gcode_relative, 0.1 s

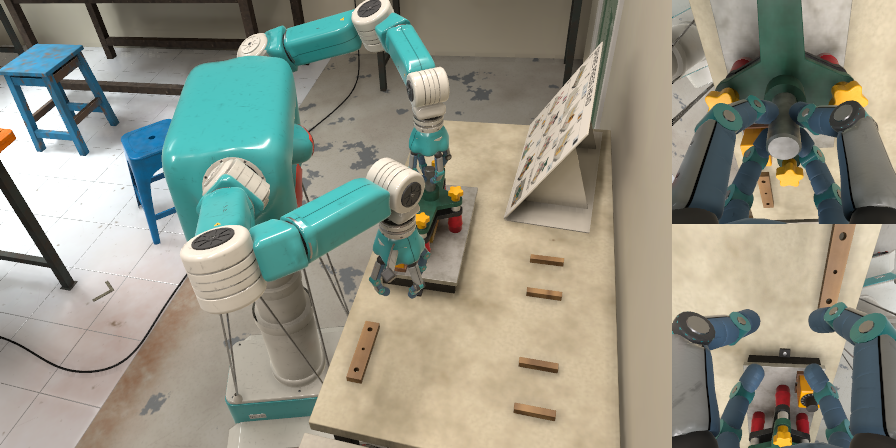R 322 -405 210, -1 0 -100, -50 87 0, 50, tips 0 -31 123, 32 0 123, 0 32 123, -31 0 123. L 417 -86 191, 0 1 -100, 92 39 0, 16, tips 0 14 122, 15 0 123, 0 -14 122, -14 0 123. Base. Camera 290 -1119 983, -7 75 -66, 99 -2 -13

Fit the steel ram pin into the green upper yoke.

T2 G91 G1 X0.4 Y-0.1 Z-3.1 A0.0 B0.0 C0.0 S0.6
